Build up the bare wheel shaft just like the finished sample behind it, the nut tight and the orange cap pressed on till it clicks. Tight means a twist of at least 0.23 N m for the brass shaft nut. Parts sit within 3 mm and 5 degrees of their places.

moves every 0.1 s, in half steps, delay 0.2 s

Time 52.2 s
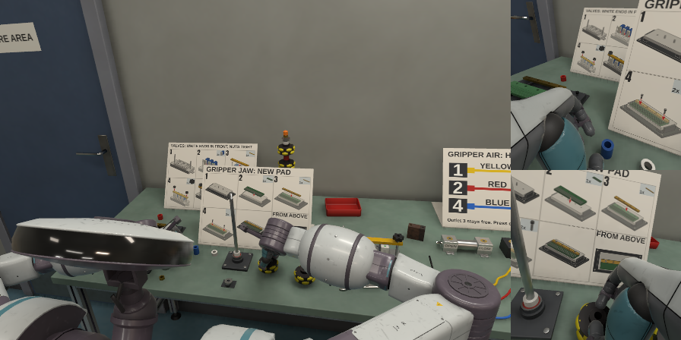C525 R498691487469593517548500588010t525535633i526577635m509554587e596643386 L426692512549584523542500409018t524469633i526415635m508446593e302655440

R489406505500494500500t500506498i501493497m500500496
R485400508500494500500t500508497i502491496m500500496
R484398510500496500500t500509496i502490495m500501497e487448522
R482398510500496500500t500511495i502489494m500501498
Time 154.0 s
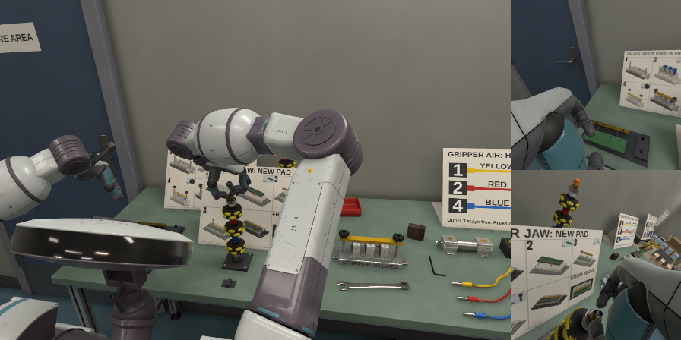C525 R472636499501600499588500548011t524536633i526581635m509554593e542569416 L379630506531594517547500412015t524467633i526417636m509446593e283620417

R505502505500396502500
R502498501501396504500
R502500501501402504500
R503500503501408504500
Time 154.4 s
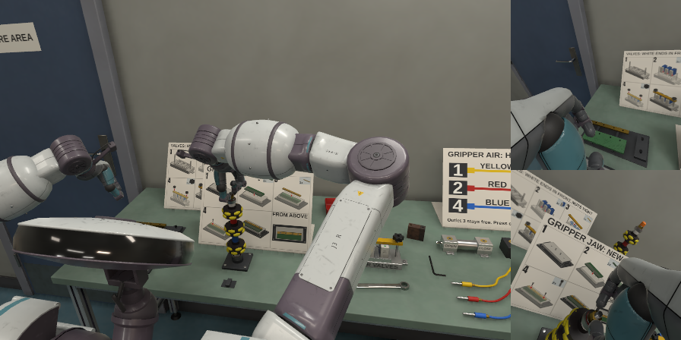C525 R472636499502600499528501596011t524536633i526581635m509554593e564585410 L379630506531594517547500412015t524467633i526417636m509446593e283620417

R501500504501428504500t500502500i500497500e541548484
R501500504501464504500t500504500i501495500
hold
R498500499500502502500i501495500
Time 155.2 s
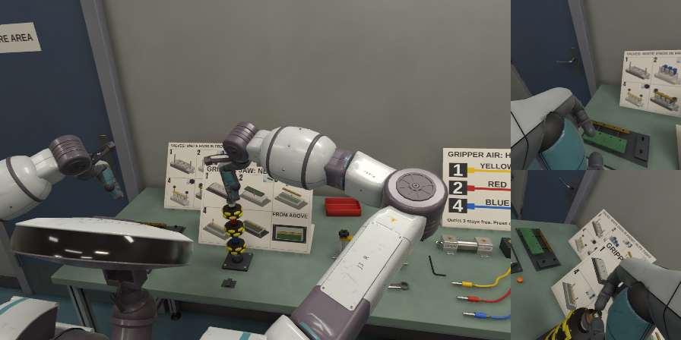C525 R472636500500600500469500595003t524541633i527574635m509554593e573594407 L379630506531594517547500412015t524467633i526417636m509446593e283620417

R499502496500578500500t500505497i501493497m500500497e466506539
R497502497500594500500t500503498i501494498m500499496
R497500497500602498500t501505498m500499496
R495500497500604498500i501494498m500500496e410444546
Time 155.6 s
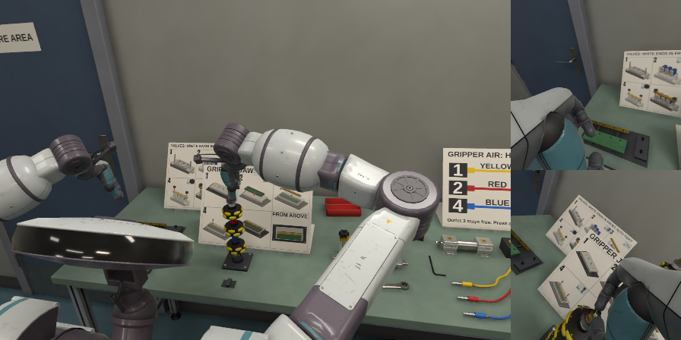C525 R473636500499600500512500599002t524541633i527573635m509554591e566594413 L379630506531594517547500412015t524467633i526417636m509446593e283620417

R495500497500604498500t501507497i501493497e401438542
R493502497499604496500m500501497e392438540
R494502499499604496500e388430529
R492502500499604496500t501509496i502492496m500500498e385426517
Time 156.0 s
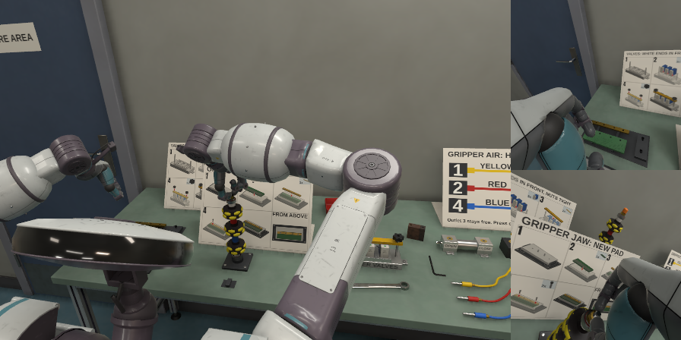C525 R473636499498600500578502562002t524541633i527573635m509554587e547582422 L379630506531594517547500412015t524467633i526417636m509446593e283620417

R494500501499604496500e389442516
R495500503498604499500t501509497i502490496m500500498e392452513
R495500503498604499500e395454506
R495502505500604498500t501510496i501489495m500501498e400462505
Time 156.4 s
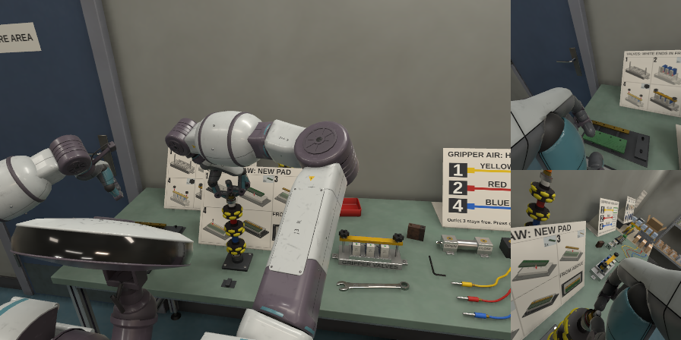C525 R472636498499600500599501489002t524542633i527573636m509554584e525570425 L379630506531594517548500412015t524467633i526417636m509446593e283620417

R495502505500604498500e417476503
R497502507500604500500t502511495i502488493m500500498e443494509
R497502507498594500500t501508496i501491495m500500499
R499500506498556500500t500502499i500497499m500500501
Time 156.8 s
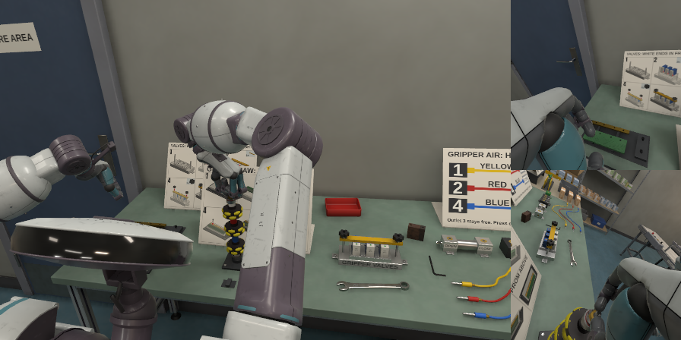C525 R471636498500600501562500422002t524542633i527573636m509555582e508564426 L379630506531594517547500412015t524467633i526417636m509446593e283620417

R501502504t500499500i500501500m500500501
R500502502500504500500
Rt500498500i500501500
Rt500498500i500501500
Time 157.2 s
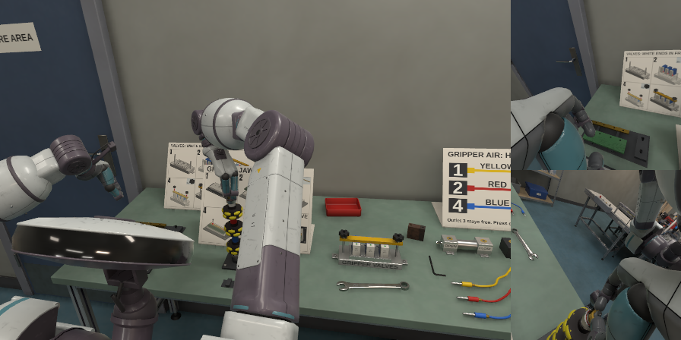C525 R471636499500600500532500405002t524542633i527574636m509555582e508566428 L379630506531594517547500412015t524467633i526417636m509446593e283620417

Rt500496500i499504500
R500500500t500495500i499508499m500499504
Rt500497500i499506499m500499507
Ri500502499m500500507
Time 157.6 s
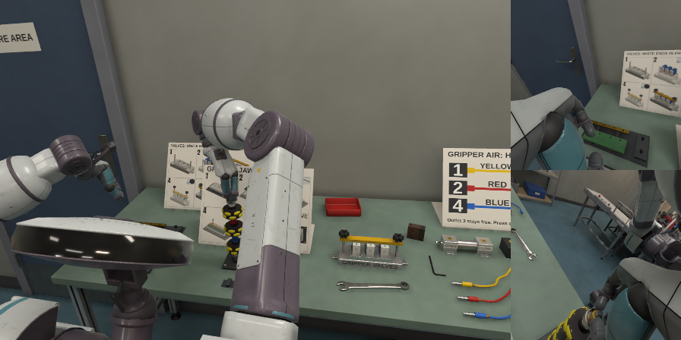C525 R471636499500600500531500405007t524539633i526577636m509555582e508566428 L379630506531594517547500412015t524467633i526417636m509446593e283620417

R500500500500484500500m500500506e492490492
R501500498500442500500i500499500e487478487
R501498496498406499500e508482484
R503496495497392497500m500500501e542496488
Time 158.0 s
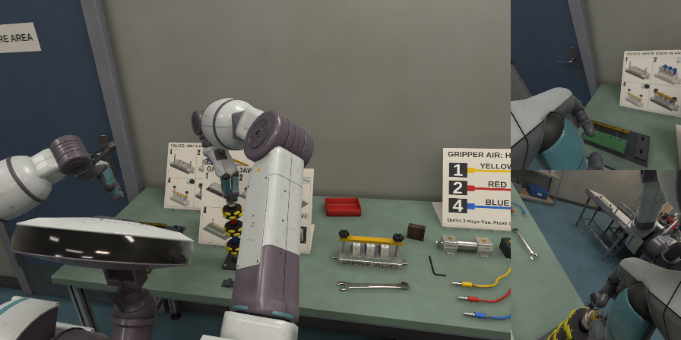C525 R471636499500600500541500409011t524536633i526581635m509554591e507564426 L379631506531594517547500412015t524467633i526417636m509446593e283620417

R504498499499392496500
R506500501501392496500
R504498499501390496500e578490465
R504496499501390498500e599506466
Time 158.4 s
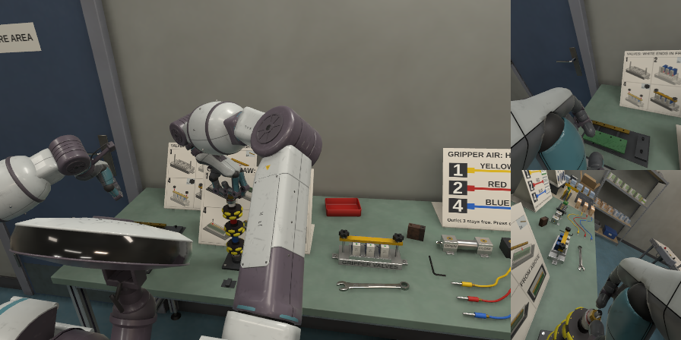C525 R471636499502600498594498466010t524536633i526580635m509554592e517562422 L379630506531594517547500412015t524467633i526417636m509446593e283620417

R504498501503392497500e611516464
R504500501504392499500e629548472
R504500501504392499500e649598486
R507502503504394499500e643610481
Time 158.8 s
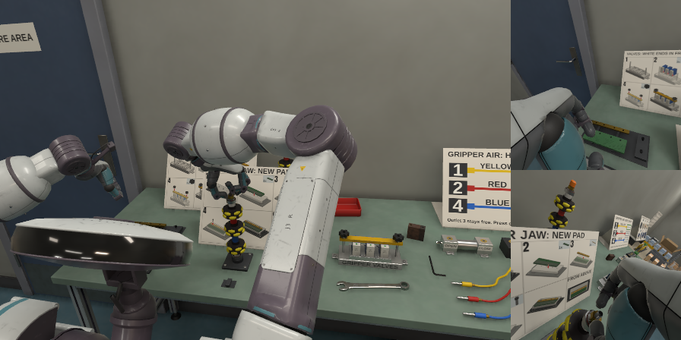C525 R472636499505600501589495546010t524536633i526580635m509554593e539566416 L379630506531593517547500412015t524467633i526417636m509446593e283620417

R507502504504396501500
R503498503502398501500
R502496501502402501500
R502500501503410503500e575566462
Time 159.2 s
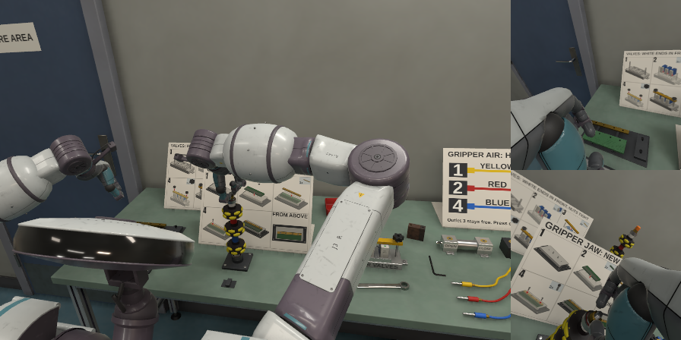C525 R473636500503600506529494596010t524536633i526580635m509554593e565585410 L380631506531594517547500412015t524467633i526417636m509446593e283621417

R503502503503418505500
R501500506501430506500
R503500503501460504500
hold
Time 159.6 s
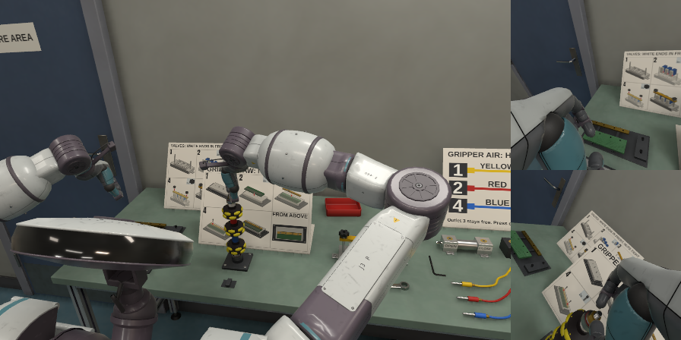C525 R472635500498600508465492593010t524536633i526580635m509554593e576598405 L379630506531594517547500412015t524467633i526417636m509446593e283620417

hold
hold
hold
R500502500t500501500i500498500
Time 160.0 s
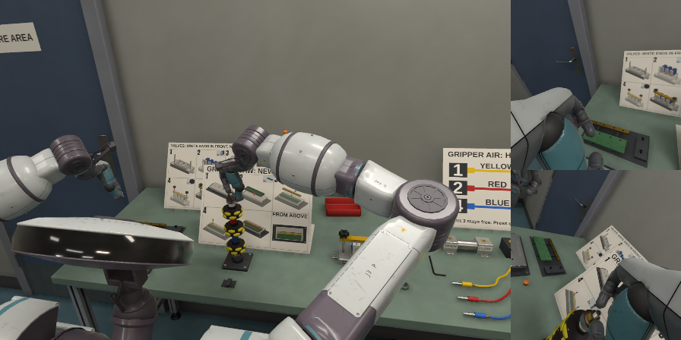C525 R472635500496600508455491589010t524536633i526580635m509554593e578600404 L379630506531594517547500412015t524467633i526417636m509446593e283620417

Rt501504500i501495500
hold
R500500500498502500500t500503500i500495500
R500500500t500502500i500495500
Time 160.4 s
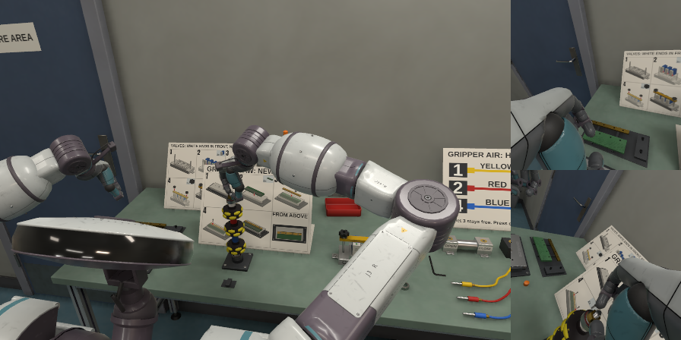C525 R472635500496600508455491589007t524538633i526577635m509554593e578600404 L379630506531594517547500412015t524467633i526417636m509446593e283620417

R500500500500502500500t500502500i501495500
Rt500503500i501495500
Rt500499500i500499499
R500500500500502500500t501509495i502490494m500500498
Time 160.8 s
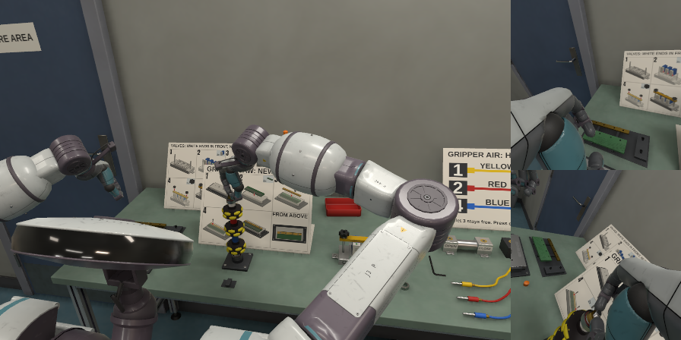C525 R472635500496600508456491590002t524541633i527573636m509554593e577600404 L379630506531594517547500412015t524467633i526417636m509446593e283620417

Rt503519490i504481488m500500496
R500500498500506500500t504527484i506474482
R500500498500534500500m500500496e493510514
R499500496500564500500t504528484i506473482m500500496e480530538
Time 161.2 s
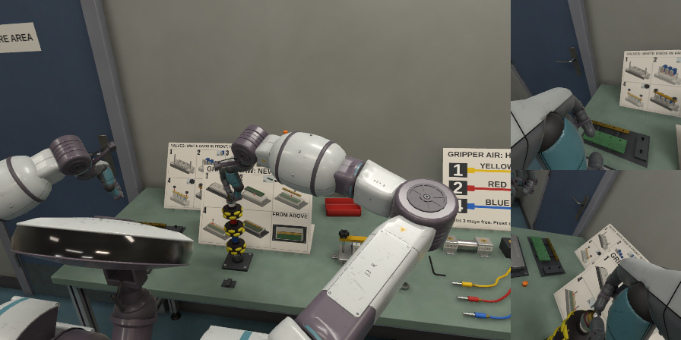C525 R472635500496600507458492590002t524541633i527572636m509554590e577599404 L379630506531594517547500412015t524467633i526417636m509446593e283620417

R499500496500580500500m500500496
R497502497500590500500i506473481m500500496
R497502497502598500500
R495502497500606498500m500500496
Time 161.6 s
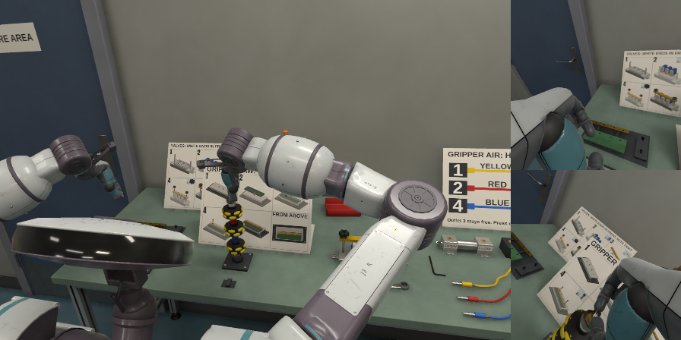C525 R473635500499600508504492600001t525542634i527572637m509554585e570598412 L379630506531594517547500412015t524467633i526417636m509446593e283620417

R495502497500602498500e393450560
R496502499499580496500e409438534
R496502499499562496500m500501498e421426512
R496504499500554498500e427440511
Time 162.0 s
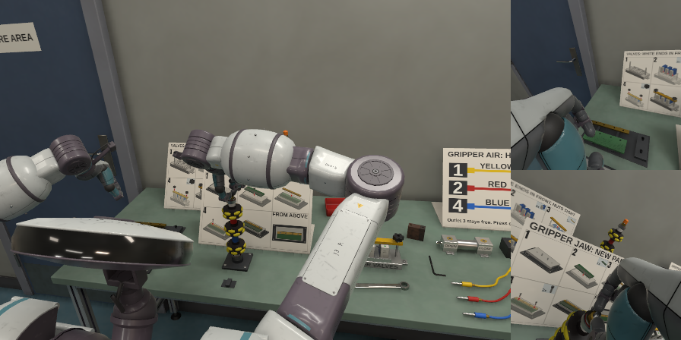C525 R472635499504600506571493570001t523542634i527572637m509554581e551587422 L379631506531594517547500412015t524467633i526417636m509446593e283620417

R496504499500552498500e430450510
R496504501498552499500e430450506
R496506501498552499500e430458506
R496506501500554498500e432464506
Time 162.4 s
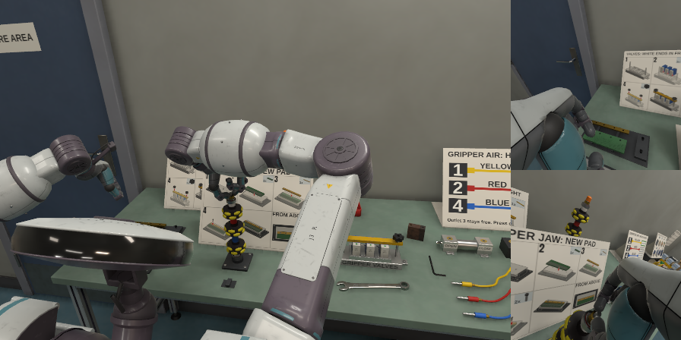C525 R472635499507600504593492537002t522542634i527573637m509555579e536575424 L379630506531594517547500412015t524467633i526417636m509446593e283620417

R496506501500548498500e443478509
R498506500498528499500
R498508500498510500500
hold
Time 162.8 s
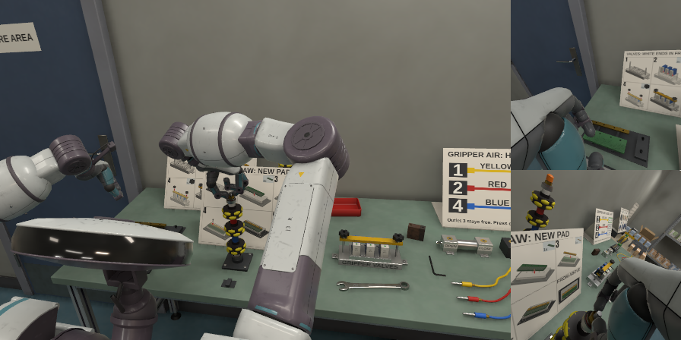C525 R472635499509600501600491503002t520542634i527573637m509555579e526570425 L379630506531594517547500412015t524467633i526417636m509446593e283620417

hold
Rt506519490i503480488
Rt502505498i501495498
Rt499500500i499500500
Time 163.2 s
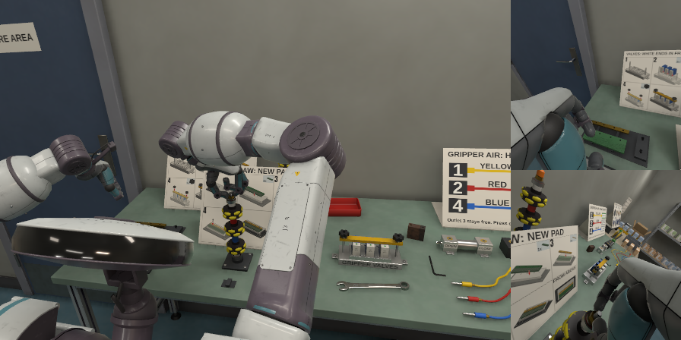C525 R472635498508600501600492502002t520542634i527573637m509555579e526570425 L379630506531594517547500412015t524467633i526417636m509446593e283620417

R499508502t499499500i498501500
Rt499498500i499501500
Rt500498500i500502500
Rt500496500i500504500
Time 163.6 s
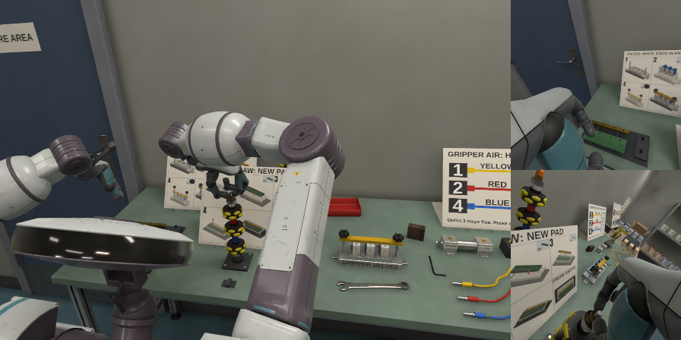C525 R472636499508600500600492501003t520541634i527574637m509555579e525570425 L379630506531594517547500412015t524467633i526417636m509446593e283620417

Rt502494500i499509499m500499505
R500500500t503494500i498509498m500498509
Rt503497500i499504499m500498509
Rt503500500i500499500m500500508
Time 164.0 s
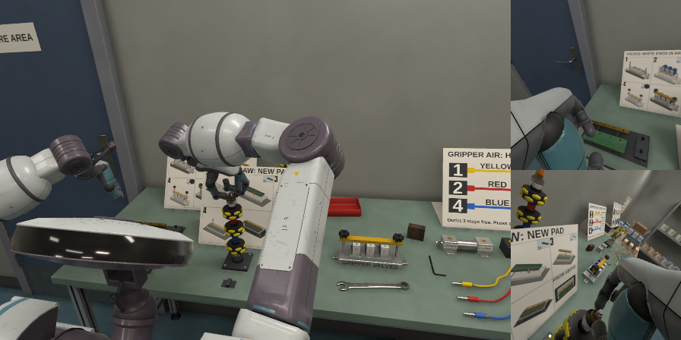C525 R472636498508600500600492501011t521536633i527581636m509554582e525570425 L379630506531594517547500412015t524467633i526417636m509446593e283620417

Ri500498500
Rm500501503
hold
Rm500501501
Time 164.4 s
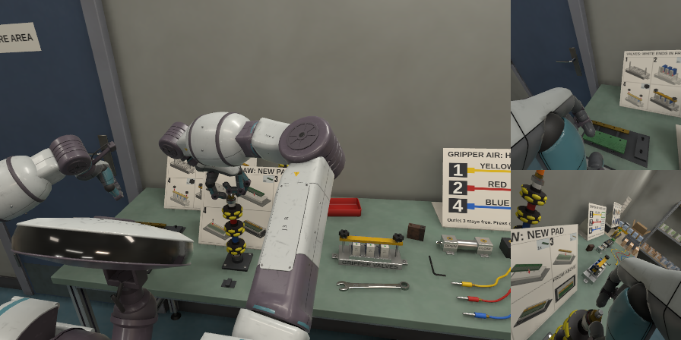C525 R472636498508600500600492501012t524535633i526582636m509554592e526570425 L379630506531594517547500412015t524467633i526417636m509446593e283620417

Ri500499500
hold
R500500500500486500500
R504498499500444500500
R506494499500418500500t500502500i500497500e572488458
R505494497502446500500t500504500i501495500
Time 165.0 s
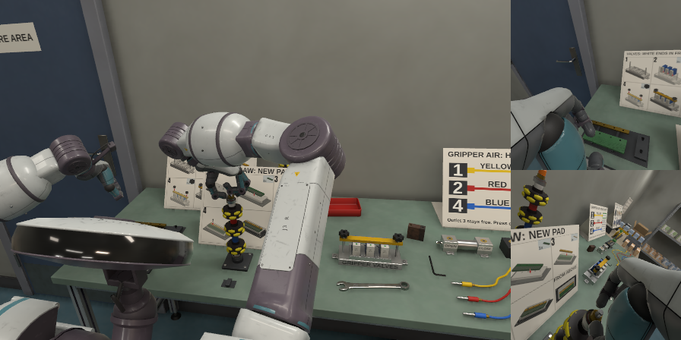C525 R471636499508600501599492511012t524535633i526581636m509555593e530570423 L379631506531594517547500412015t524467633i526417636m509446593e283620417

Ri501495500
Rt500503500i501495500
Ri501495500
Rt500503500i500495500
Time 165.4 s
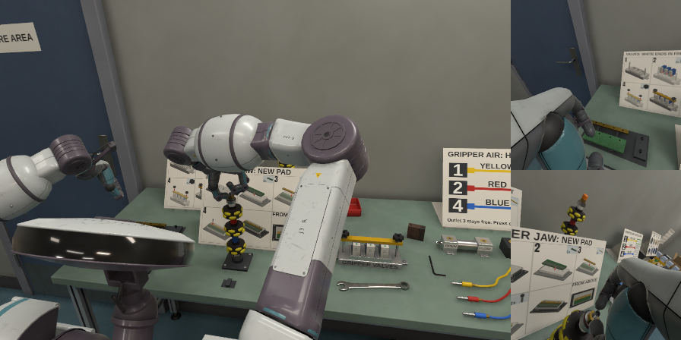C525 R473635498508600504590491542006t524539634i527576636m509555593e536568419 L380630506531594517547500412015t524467633i526417636m509446593e283620417

R503500497500502500500t500503500i500498500
R501500498t500504499i500500499
R498500500500502500500t500506496i501493496m500500499
Rt502516491i503483490m500500496
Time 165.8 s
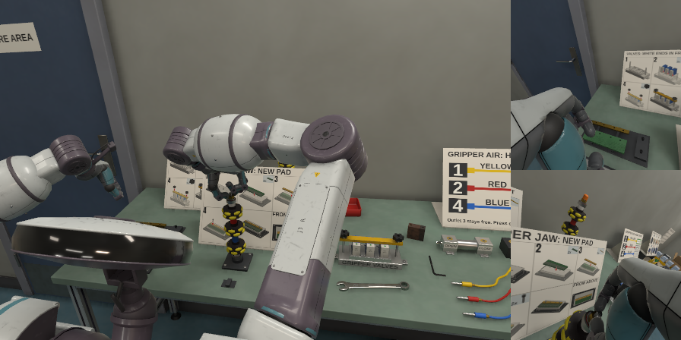C525 R472636498508600504591491541002t524541634i527572636m509555593e536568419 L379630506531594517547500412015t524467633i526417636m509446593e283620417

Rt504525485i506474483
R500500500500502500500t504527484i506473482m500500496
R500500500500504500500t504528484i506473482m500500496
R498502500500510500500t504526485i506474483m500500496
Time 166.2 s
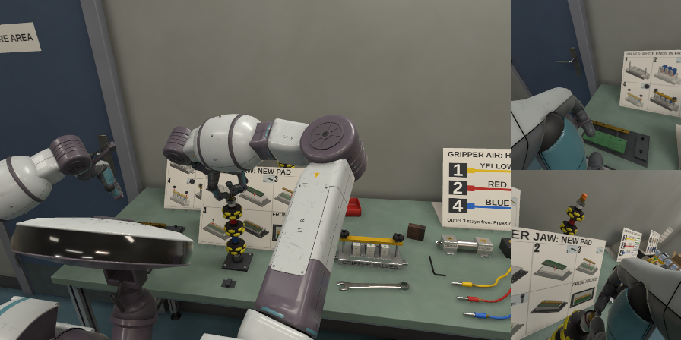C525 R472636498508600504591491540002t524541634i527572636m509555589e536568420 L379630506531594517547500412015t524467633i526417636m509446593e283620417

R498502500500518500500t503522488i504478486m500500496
R498504500500524500500t503520489i504480488m500500496
R498504500500528500500t504522487i504478486m500500496
R498506500498528500500t505525485i505475483m500500496
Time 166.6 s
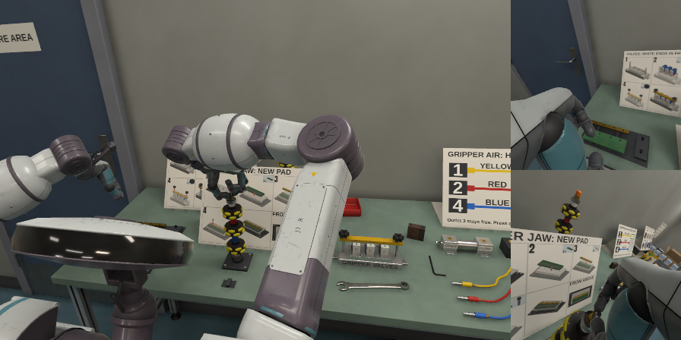C525 R472635498508600503595491531002t523541634i528572636m509555584e533569421 L379630506531594517547500412015t524467633i526417636m509446593e283620417

R498506499498528500500t506528483i505473481
R498508499500530500500t507528483m500501498
R498508500500526498500i506472480
R498508500498516499500
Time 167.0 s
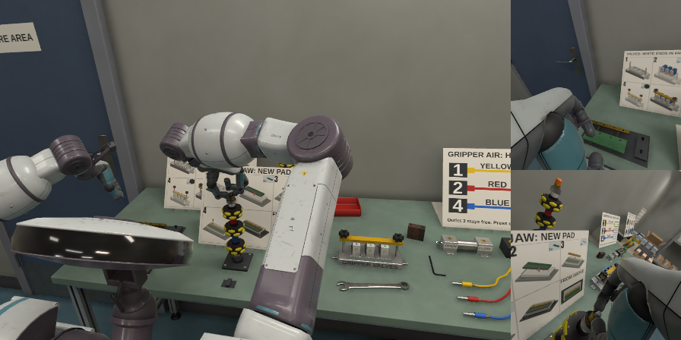C525 R472635498508600501599492511002t521542634i527573637m509555579e528570424 L379630506531594517547500412015t524467633i526417636m509446593e283620417

hold
hold
R500508500500502500500t506519490i503480488
Rt502505498i501495498
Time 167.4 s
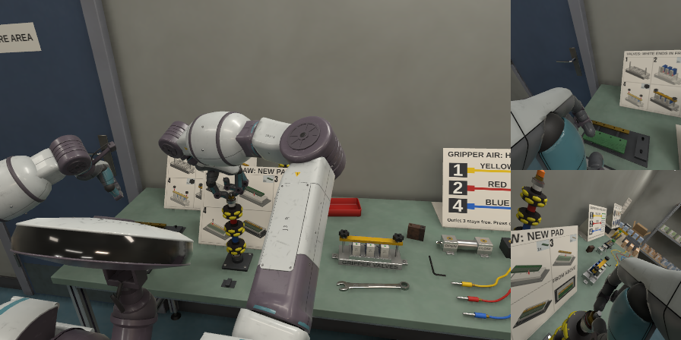C525 R472635498509600500600491502002t520542634i527573637m509556579e526570425 L379630506531594517547500412015t524467633i526417636m509446593e283620417

Rt500499500i499500500
Ri499501500
Rt499498500i499502500
hold
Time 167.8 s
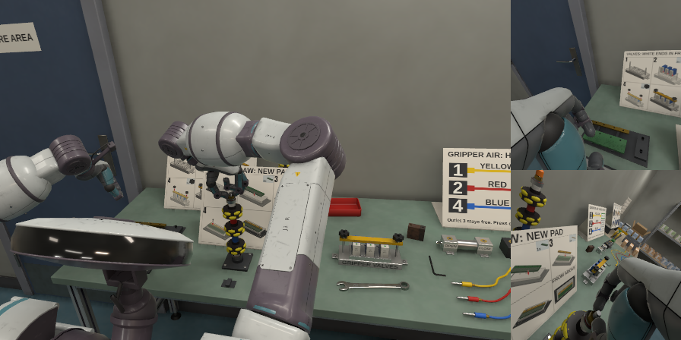C525 R472636498509600500600491502003t521541634i528573637m509556579e526570425 L379630506531594517547500412015t524467633i526417636m509446593e283620417

Rt500495500i500504500
Rt502493500i499509499m500499505
Rt503495500i499509498m500500507
Rt503499500i499504499m500500507
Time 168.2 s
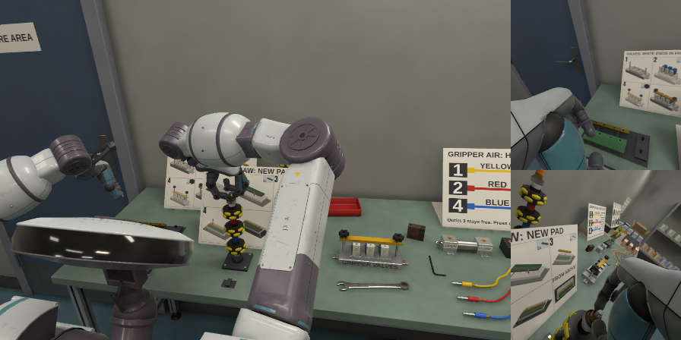C525 R472636498509600500600491501008t520538634i527577637m509556579e526571426 L379630506531594517547500412015t524467633i526417636m509446593e283620417

Ri500499500m500500507
Ri500498500m500499506
Rm500499505
hold
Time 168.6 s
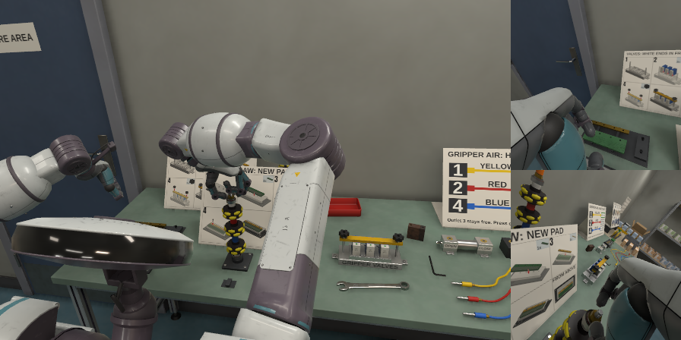C525 R472636498509600500600491501013t523535634i526582636m509555589e526571426 L379630506531594517547500412015t524467633i526417636m509446593e283620417

hold
R500496500m500500501 L507516503499506502500
R500492498e499492494 L515534505499512502500
R500488484e503484487 L527560508499520504500
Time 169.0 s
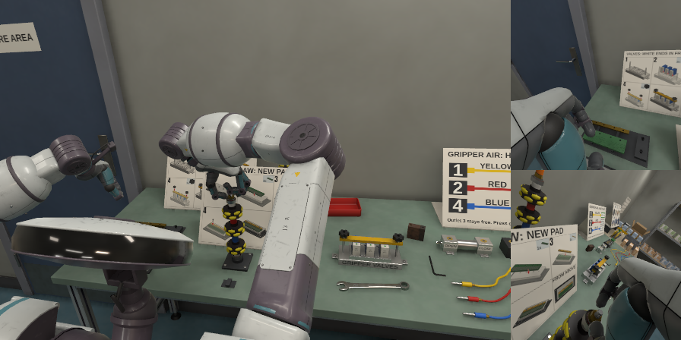C525 R472636498509600500600491501012t524535634i526582636m509554592e526571426 L380632506531594516546500411015t524467633i526417636m509446593e283621417

R502484467500498500500e513476476 L533582509499528504500
R516474445502492501500e540470460 L539594509497532505500
R532466435507484503500e567470443 L542598511499532506500
R551470455509474504500e584482439 L545598510499534506500
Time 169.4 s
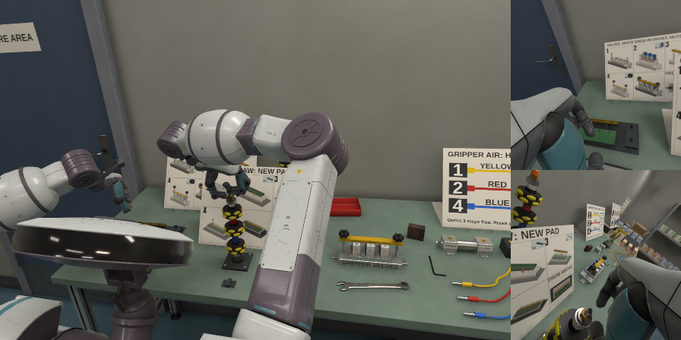C525 R473632492508600501600492504012t524535634i526582636m509554593e530566420 L386648508529595508528499404015t524467633i526417636m509446593e283624418

R565482487512468505500t500498500i499502500e593500443 L545600510499534506500
R570490510512466505500t500494500i499505500e596514447 L544600514501534504500
R568496519512466507500t501491500i499508499e596524447 L542602515501534504500
R566496519512464509500t500492501i499507500e599542448 L540598511501532506500
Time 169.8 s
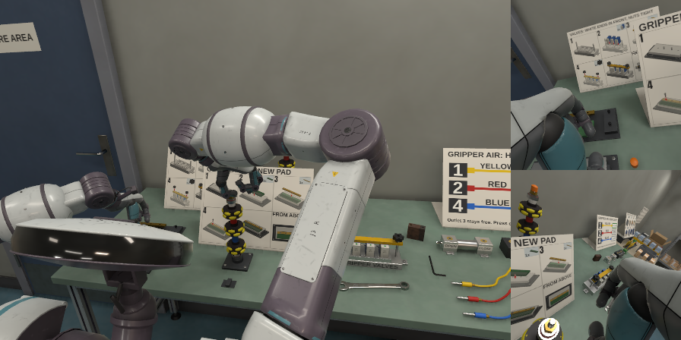C525 R486627487504599511596493525015t524533634i525584636m509554593e549565407 L396670510525597501502500400015t524467633i526417636m509446593e285628422

R568494519512464509500t500495500e607572456 L539590509501530506500
R572496520512464509500i500502500e610596462 L530568507501524504500
R573496522511466512500e602594453 L520544506500516502500
R571496520511466512500e591594450 L509522502
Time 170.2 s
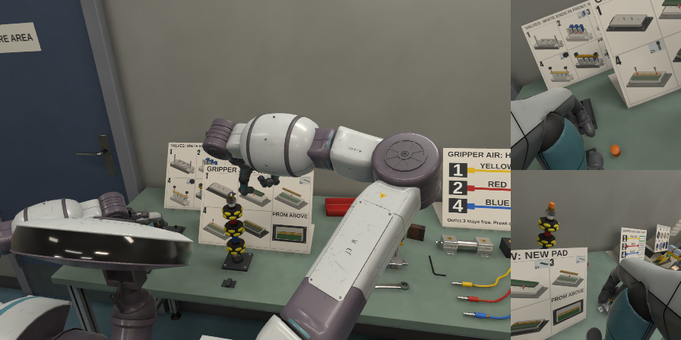C525 R499626492493598520586496550027t524525634i525591635m509554593e571578397 L404689512520598496480500402015t524467633i526417636m509446593e289632428

R571494520511464512500e581588444
R571496520510466514500e570574438
R567496521510468514500
R551498517507474511500
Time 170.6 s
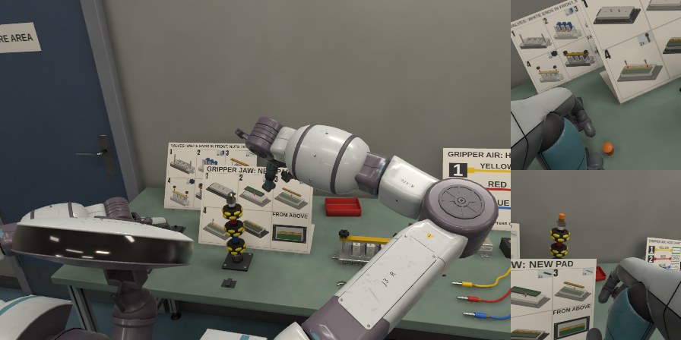C525 R514625496479595522571499571027t524525634i525591635m509554593e588596386 L405691512520598495478500403015t524467633i526417636m509446593e290633429

R534500513504484507500
R514498507
R502500501500498502500
R498500500
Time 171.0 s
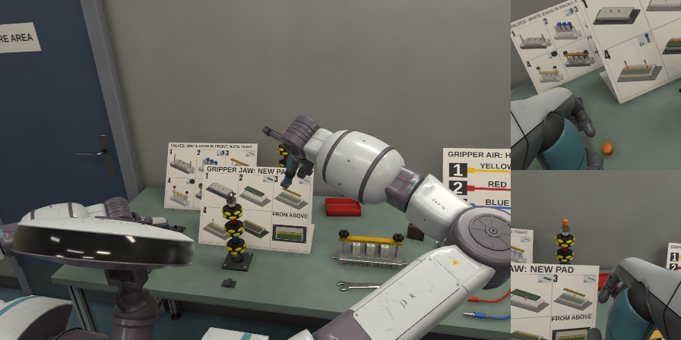C525 R522624499471593522561500579027t524525634i525591635m509554593e594603379 L405691512520598495478500403015t524467633i526417636m509446593e290633429

hold
L502502501
L508508500
L515518501
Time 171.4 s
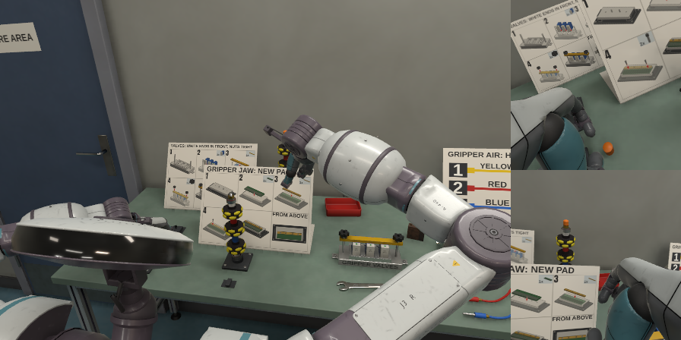C525 R522624499471593522560500580027t524525634i525591635m509554593e594603379 L405692512520598495478500403015t524467633i526417636m509446593e290633429

L518530500
L521536501t500499500i500502500
L515534501t500496500i500505500
L504526501i501505500
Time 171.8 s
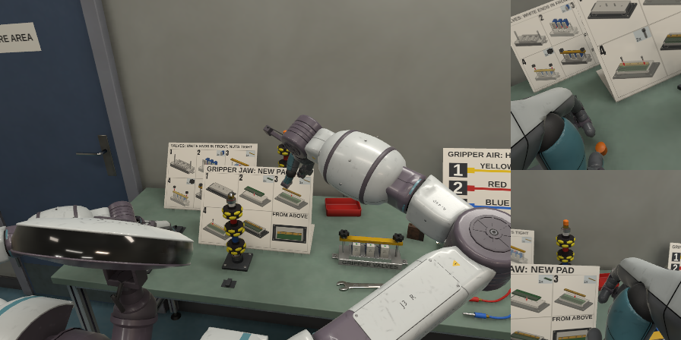C525 R522624499471593522560500580027t524525634i525591635m509554593e594603379 L409697512520598495478499403015t524466633i526417636m509446593e292635432

L500514500t500496500i501505500
L500506498i501505500
Li500505500
Lt500498500i500505500
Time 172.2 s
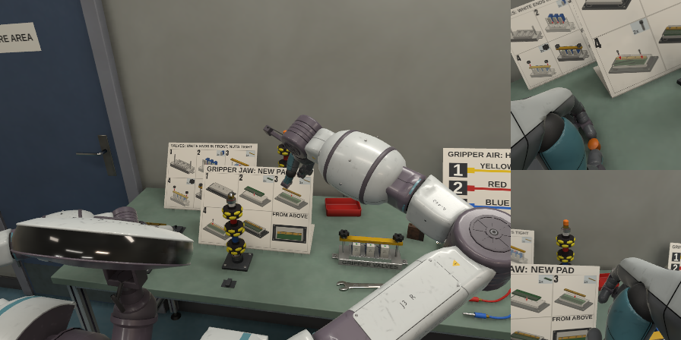C525 R522624499471593522560500580027t524525634i525591635m509554593e594603379 L409700512520598495478500403007t524462633i527424635m509446593e292636432

Lt500501500i500501499
Lt501497499i501504498m500500497
Lt501494497i502507496m500501496
L500500500t500493497
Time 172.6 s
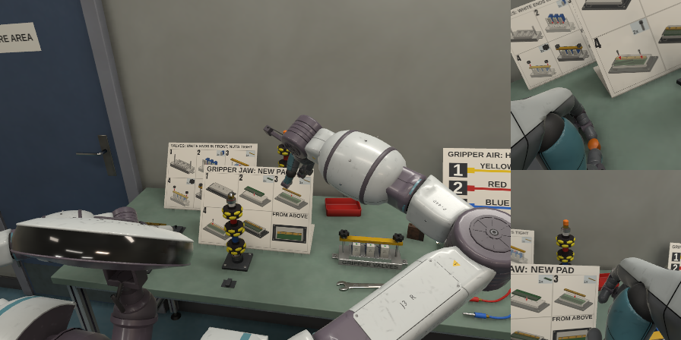C525 R522624499471593522560500580027t524525634i525591635m509554593e594603379 L410701512520598495478500403005t524462632i527426635m509446592e292636432

L502486500t500491497i501509496m500500496
L504464499t501493498i501507497m500500496
L516436496500498500500t501496500i500504499m500500496e503476505
L531414493500496500500t501497500i500503499m500500496e514464517
